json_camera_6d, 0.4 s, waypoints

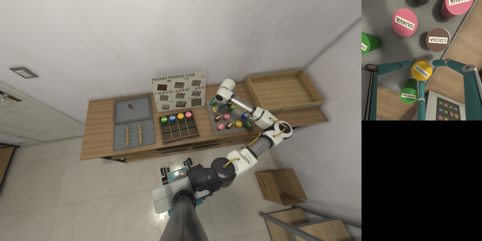R 290 -95 1043, 1 39 92, -100 8 -3, 59, tips 0 -36 199, 31 18 199, -31 18 199. Base. Camera 980, 0 -39 -92
{"arm": {"position": [0.290, -0.095, 1.043], "rotation": [0.081, 0.916, -0.393, -0.997, 0.077, -0.026], "gripper": 0.059, "thumb": [0.000, -0.036, 0.199], "index": [0.031, 0.018, 0.199], "middle": [-0.031, 0.018, 0.199]}, "base": [0.000, 0.000, 0.000]}

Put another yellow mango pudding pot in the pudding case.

{"arm": {"position": [0.291, -0.096, 1.044], "rotation": [0.094, 0.915, -0.391, -0.996, 0.089, -0.031], "gripper": 0.057, "thumb": [0.000, -0.034, 0.199], "index": [0.029, 0.017, 0.199], "middle": [-0.029, 0.017, 0.199]}, "base": [0.000, 0.001, 0.000]}
